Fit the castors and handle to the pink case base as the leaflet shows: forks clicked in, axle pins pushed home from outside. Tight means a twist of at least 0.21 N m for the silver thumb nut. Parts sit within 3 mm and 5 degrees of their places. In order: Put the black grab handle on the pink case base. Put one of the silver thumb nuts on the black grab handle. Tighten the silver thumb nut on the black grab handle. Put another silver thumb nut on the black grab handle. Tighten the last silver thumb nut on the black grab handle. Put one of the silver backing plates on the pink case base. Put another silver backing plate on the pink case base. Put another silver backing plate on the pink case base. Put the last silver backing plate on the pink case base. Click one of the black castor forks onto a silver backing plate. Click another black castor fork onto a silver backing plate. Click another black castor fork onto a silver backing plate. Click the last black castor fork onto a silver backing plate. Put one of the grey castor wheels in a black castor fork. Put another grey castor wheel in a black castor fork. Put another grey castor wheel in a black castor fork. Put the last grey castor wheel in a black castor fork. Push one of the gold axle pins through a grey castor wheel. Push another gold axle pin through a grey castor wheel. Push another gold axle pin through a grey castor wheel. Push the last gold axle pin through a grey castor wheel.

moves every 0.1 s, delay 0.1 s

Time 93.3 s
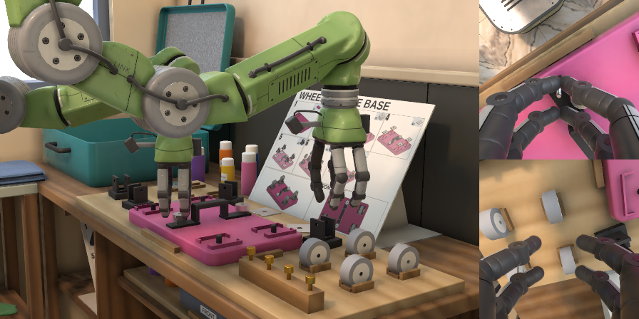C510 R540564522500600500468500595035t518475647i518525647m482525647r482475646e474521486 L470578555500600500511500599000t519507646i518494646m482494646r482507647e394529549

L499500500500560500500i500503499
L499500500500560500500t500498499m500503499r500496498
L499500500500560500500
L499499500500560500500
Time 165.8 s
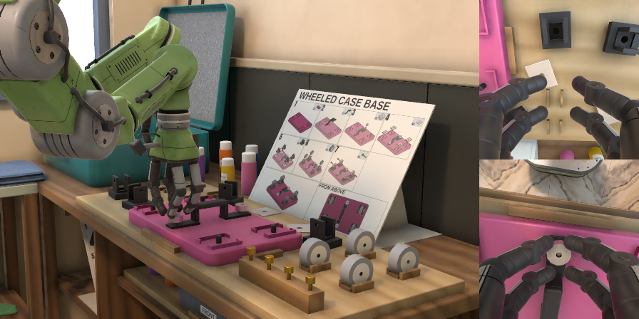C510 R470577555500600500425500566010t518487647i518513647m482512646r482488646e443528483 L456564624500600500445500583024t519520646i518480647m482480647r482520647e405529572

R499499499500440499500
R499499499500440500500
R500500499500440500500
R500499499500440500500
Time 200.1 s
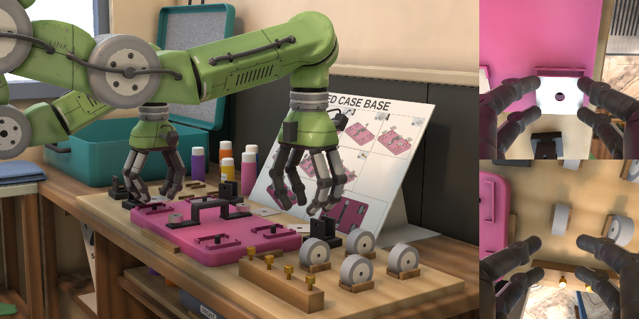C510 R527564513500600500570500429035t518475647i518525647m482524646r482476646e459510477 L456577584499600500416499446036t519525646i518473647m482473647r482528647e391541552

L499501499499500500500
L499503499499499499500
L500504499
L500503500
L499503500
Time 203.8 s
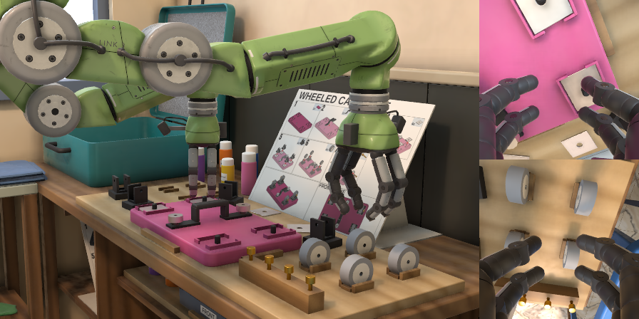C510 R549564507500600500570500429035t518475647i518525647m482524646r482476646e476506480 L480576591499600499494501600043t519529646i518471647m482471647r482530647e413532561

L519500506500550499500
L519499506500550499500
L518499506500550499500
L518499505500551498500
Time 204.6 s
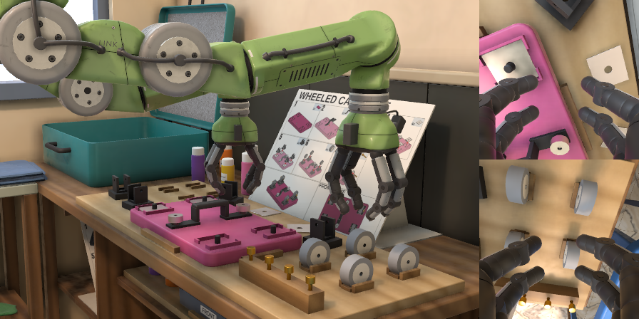C510 R549564507500600500570500429035t518475647i518525647m482524646r482476646e476506480 L496577596499600499598501518043t519529646i518471647m482471647r482530647e427523567

L518499506500550499500
L517499505500548499500
L515500505500544499500
L511499503500532499500
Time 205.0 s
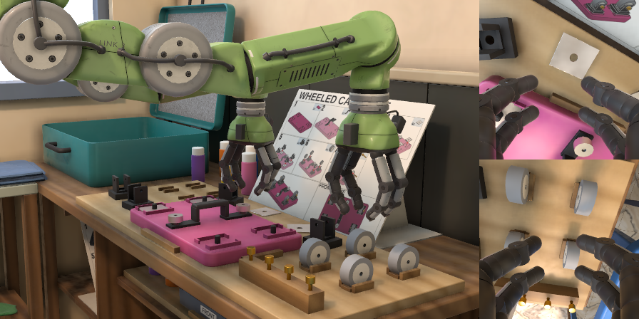C510 R549564507500600500570500429035t518475647i518525647m482524646r482476646e476506480 L505577599499600499582501442043t519529646i518471647m482471647r482530647e434516570

L507499502500520499500
L502499501500509499500
L500499501501503499500
hold
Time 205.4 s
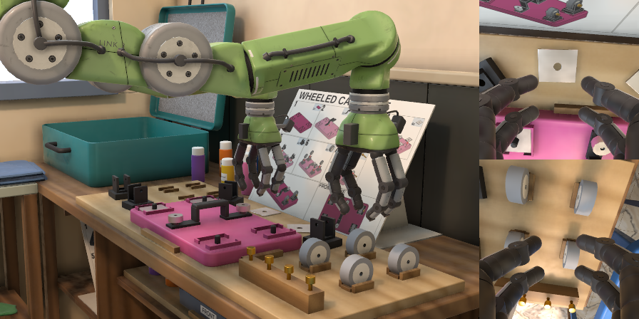C510 R549564507500600500570500429035t518475647i518525647m482524646r482476646e476506480 L509577600499600499558500419043t519529646i518471647m482471647r482530647e438513571

hold
L498499500
hold
R498499501
hold
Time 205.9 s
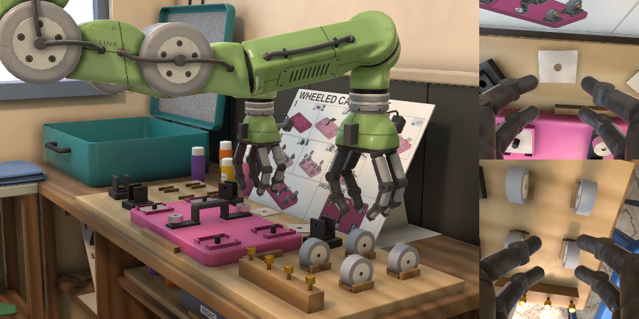C510 R549564507500600500570500429035t518475647i518525647m482524646r482476646e476506480 L509577600500600500558500418043t519529646i518471647m482471647r482530647e437513571

hold
hold
L498508500
L498517501
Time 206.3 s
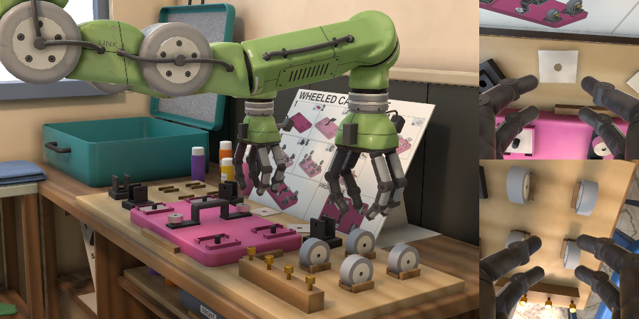C510 R548564507500600500570500429035t518475647i518525647m482524646r482476646e476506480 L509577600500600500558500418043t519529646i518471647m482471647r482530647e437513571

L498525501499499500500
L499525501
L498520500500500499500
L498511500
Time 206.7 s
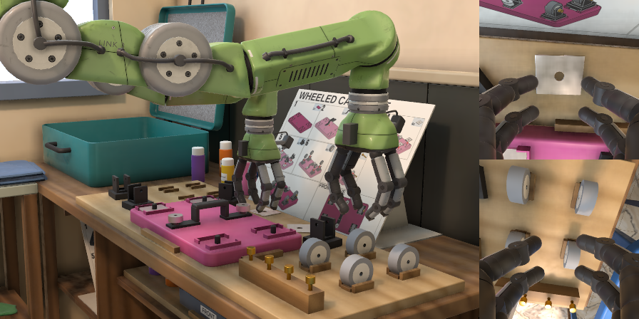C510 R549564507500600500570500429035t518475647i518525647m482524646r482476646e476506480 L509587600499600499559500419043t519529646i518471647m482471647r482530647e438514571

L498504499
hold
hold
L499500500i500499500
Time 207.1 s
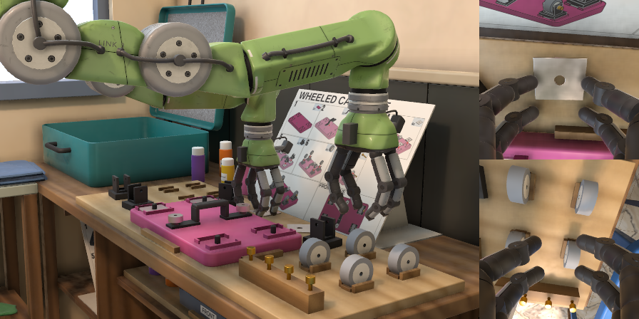C510 R548564507500600500570500429035t518475647i518525647m482524646r482476646e476506480 L509589600500600500558500419043t519529646i518471646m482471647r482530647e438515571

Lt500498500i500502500m500503500r500497500
Lt500495500i500505500m500505500r500495500
Lm500505500r500495500
Lt500495500i500505500m500505500r500495500
Lt500495500i500505500m500505500r500495500
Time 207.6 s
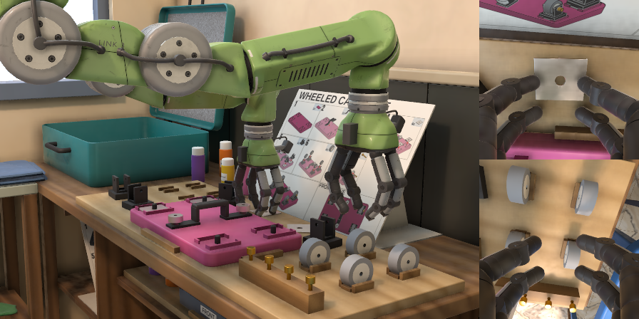C510 R548564507500600500570500429035t518475647i518525647m482524646r482476646e476506480 L509589600500600500558500419037t519525647i518473647m482475647r482525647e438515571

Lt500497499i500505499m500504499r500496499
Lt500494498i500509498m500507498r500493498
hold
hold
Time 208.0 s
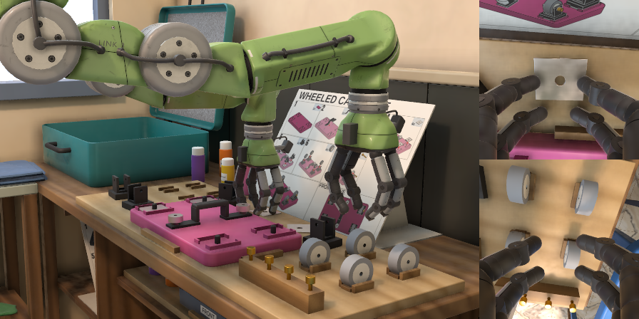C510 R548564507500600500570500429035t518475647i518525647m482524646r482476646e476506480 L509589600500600500558500419036t519525647i518473647m482481645r482519645e438515571

L498498500
L498495499
L498487496500497500500
L496479491500494500500
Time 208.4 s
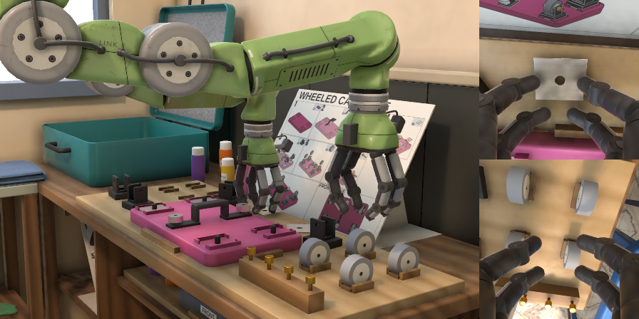C510 R549564507500600500570500429035t518475647i518525647m482524646r482476646e476506480 L509588600500600500559500419036t519525647i518473647m482484645r482516645e437515571

L495470483500490500500
L492465475500486500500
L491467464500480501500
L489475455499474501500
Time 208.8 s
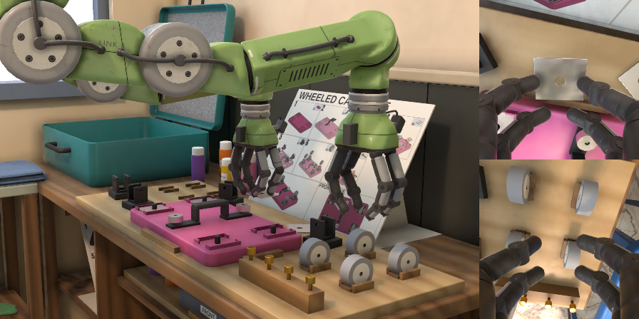C510 R548564507500600500570500429035t518475647i518525647m482524646r482476646e476506480 L507576592501600500571499430036t519525647i518473647m482484645r482516645e434517567

L487485447499469501500
L485491441499466501500
L484495438499464501500
L485495438499463501500
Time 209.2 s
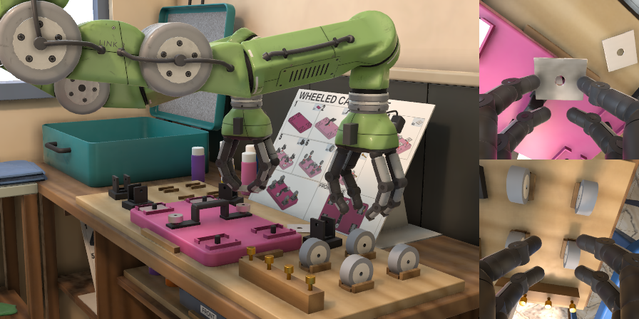C510 R549564507500600500570500429035t518475647i518525647m482524646r482476646e476506480 L503570573501600500592499461036t519525647i518473647m482484645r482516645e428521557

L484496437499463501500
L484496437500464501500
L485500440500465501500
L486504444499467500500
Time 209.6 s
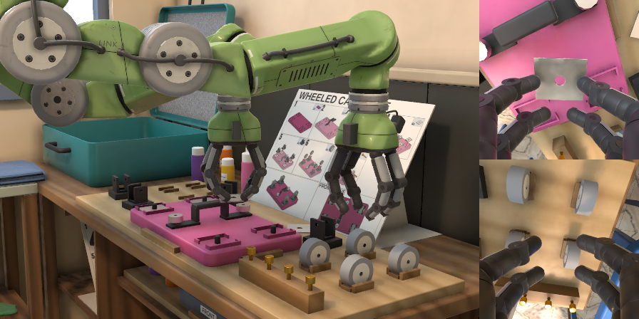C510 R548564507500600500570500429035t518475647i518525647m482524646r482476646e476506480 L496568544501600501598499518036t519525647i518473647m482484645r482516645e422525548

L488513455499474500500
L491521467499481500500
L494520480499488501500
L497513491499494500500
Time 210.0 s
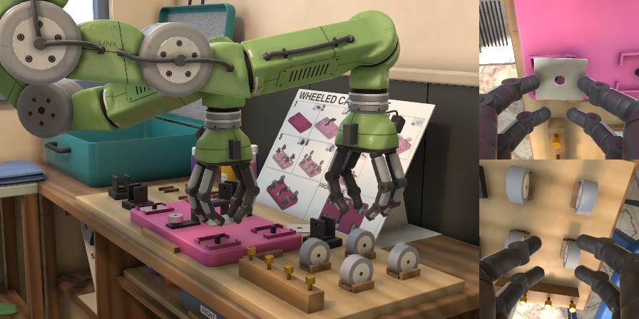C510 R549564507500600500570500429035t518475647i518525647m482524646r482476646e476506480 L493575527500600500586500550036t519525647i518473647m482484645r482516645e419529541

L498506497
hold
hold
hold
L499501500500500500500
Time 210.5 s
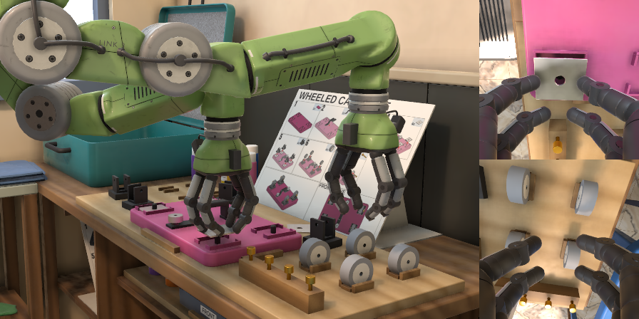C510 R549564507500600500570500429035t518475647i518525647m482524646r482476646e476506480 L493577525500600500585500553036t519525647i518473647m482484645r482516645e418531541

L499502500
L499502501501499501500
L499502501
L499503500
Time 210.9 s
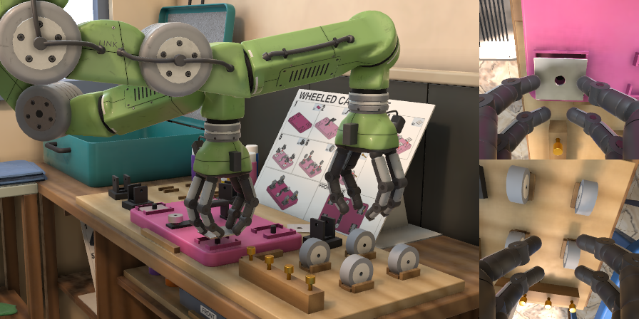C510 R549564507500600500570500429035t518475647i518525647m482524646r482476646e476506480 L493578526500600500584500554036t519525647i518473647m482484645r482516645e419531541

L498503500
L498503500
L498503500
L499504500
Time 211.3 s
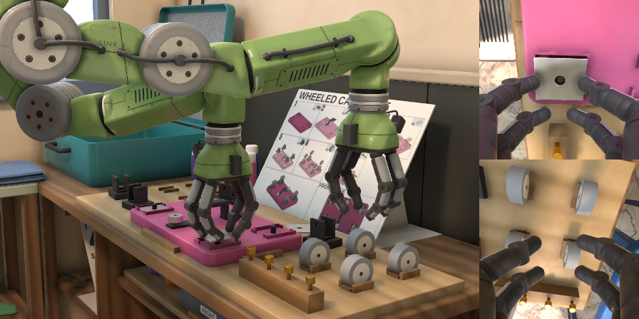C510 R549564507500600500570500429035t518475647i518525647m482524646r482476646e476506480 L492579525499600501584500554036t519525647i518473647m482484645r482516645e418531540

L499504500
L499504500
L499503500
L499503500
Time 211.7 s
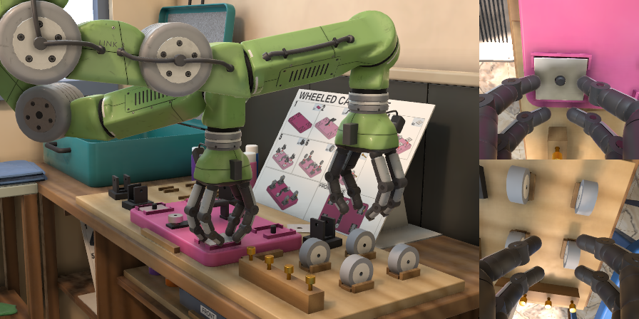C510 R549564507500600500570500429035t518475647i518525647m482524646r482476646e476506480 L493581526499600501584500554036t519525647i518473647m482484645r482516645e418531541

hold
hold
hold
Rt500495500i500504500m500505500r500495500 Lt500495499i500508498m500499500r500501500
L499500500t500499499i500504499m500494501r500506501
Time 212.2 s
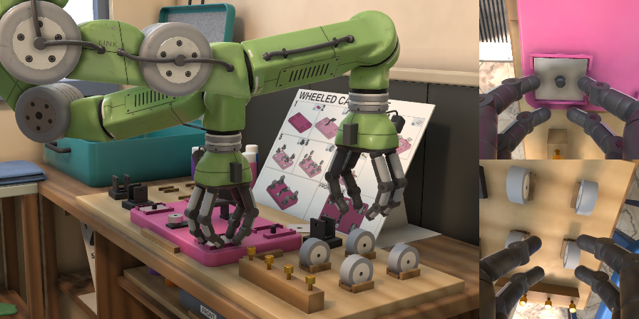C510 R549564507500600500570500429035t518475647i518525647m482524646r482476646e476506480 L493582526499600501584500554036t519525647i518473647m482484645r482516645e418531541

Lt500503500i500499500m500489502r500511502
Lt500504500i500498500m500488502r500511502
Li500497500m500492501r500508501
L498499501
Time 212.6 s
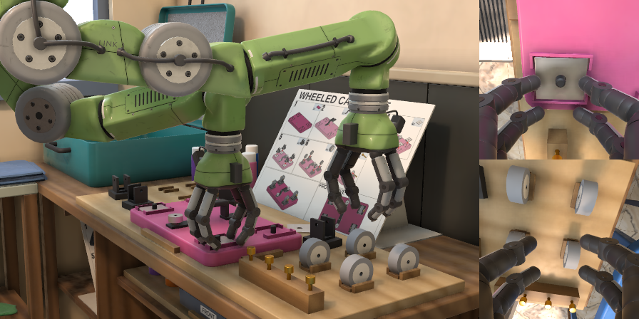C510 R549564507500600500570500429043t518470647i518529647m482529646r482471646e476506480 L493582525499600501584500554039t519528647i518473647m482475646r482525646e418531541

hold
hold
L499497500
L499492500
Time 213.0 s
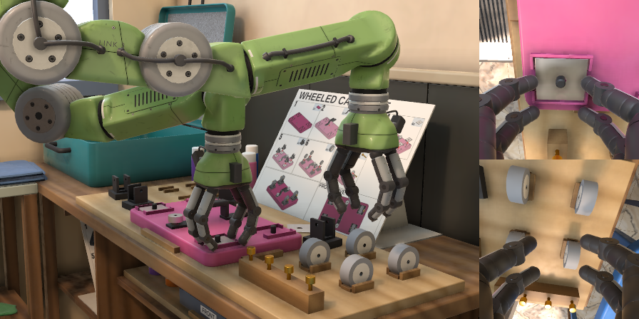C510 R549564507500600500570500429043t518470647i518529647m482529646r482471646e476506480 L492582526499600501584500554043t519529647i518471647m482471647r482529647e418531541

R497500505500501500500 L498484502
R495502513500504500500 L497475507
R491504527500509500500 L493473518
R487506542500515500500 L487479533
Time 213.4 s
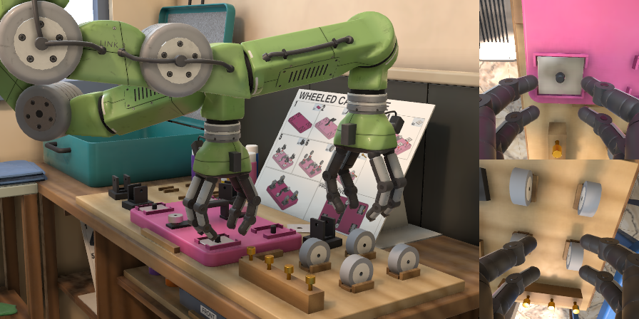C510 R548564509500600500569500427043t518470647i518529647m482529646r482471646e476506481 L492576526500600501584500554043t519529647i518471647m482471647r482529647e418530541

R484507553500519499500 L483486546
R481509559500521499500 L480491555
R481510560500522500500 L479495559
R481509560500522500500 L478496560
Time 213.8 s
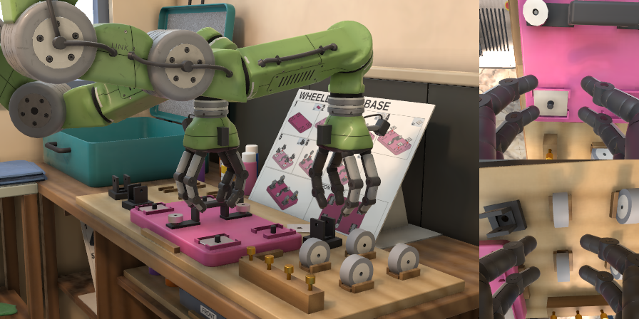C510 R542568529500600500549500413043t518470647i518529647m482529646r482471646e476508489 L486570543500600500584500554043t519529647i518471647m482471647r482529647e412530547

R482509560501522499500 L478496559
R481509560501522499500 L478496559
R482510557501521499500 L478496560
R484510552501519500500 L479495560
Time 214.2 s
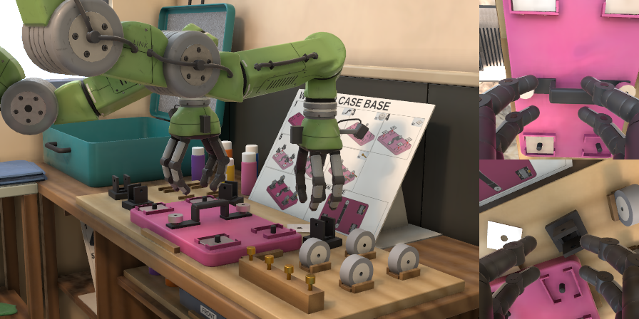C510 R535572551500600499523499403043t518470647i518529647m482529646r482471646e477508503 L478568564500600500584500554043t519529647i518471647m482471647r482529647e405530553

R487510541501514500500 L479495559
R492507525501509499500 L478496559
R496504511502505499500 L478496559500500500500
R498501503 L478495558
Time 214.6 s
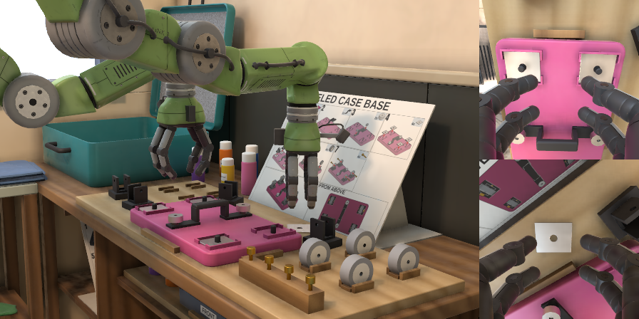C510 R529577571500600498498498400043t518470647i518529647m482529646r482471646e478505514 L468566592500600500584500554043t519529647i518471647m482471647r482529647e403527559

L479495556
L481495553
L484496544
L489497530
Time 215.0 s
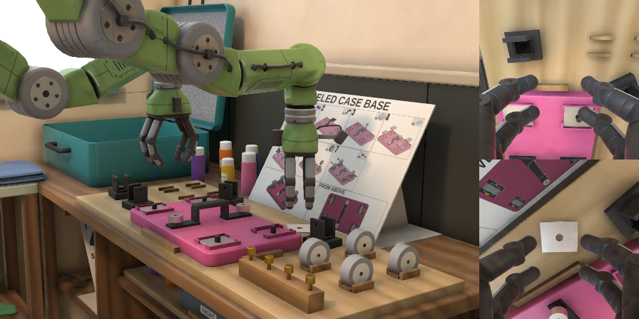C510 R528577572500600500496500400043t518470647i518529647m482529646r482471646e478505514 L460565615500600499584501554043t519529647i518471647m482471647r482529647e404524567

L493498516
L497498505
hold
hold
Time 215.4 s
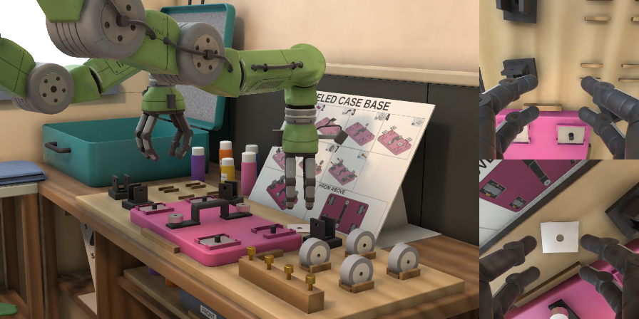C510 R529577573500600500496500400043t518470647i518529647m482529646r482471646e478505514 L457564624500600499584501554043t519529647i518471647m482471647r482529647e405523571

hold
hold
hold
R500499498 L500499499
hold
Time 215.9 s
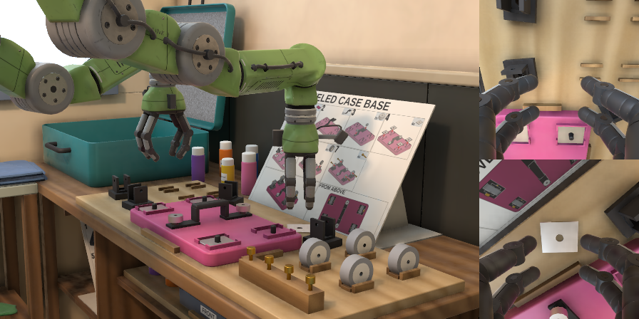C510 R529577573500600500497500400043t518470647i518529647m482529646r482471646e478505514 L457564624500600500584500554043t519529647i518471647m482471647r482529647e405523571

hold
hold
R500508498
R500517498
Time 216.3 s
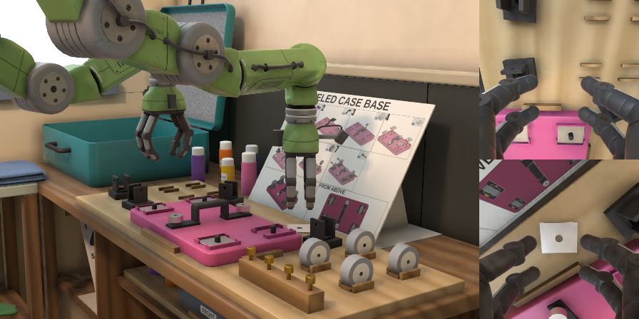C510 R529577572500600500496500400043t518470647i518529647m482529646r482471646e478505514 L457564624500600500584500554043t519529647i518471647m482471647r482529647e405523571

R499525498
R499526499500500500500
R499519499
R500510499
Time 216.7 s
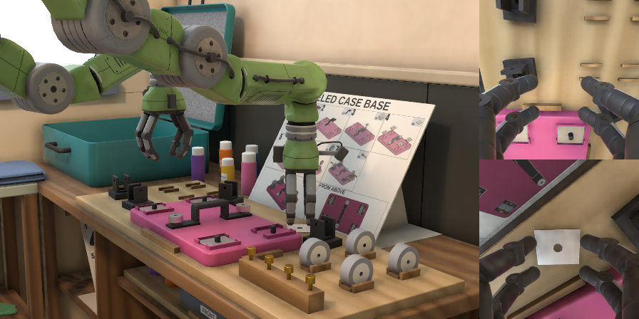C510 R529585572500600500496500400043t518470647i518529647m482529646r482471646e479506515 L457564624500600500584500554043t519529647i518471647m482471647r482529647e405523571

R499504499
hold
hold
hold
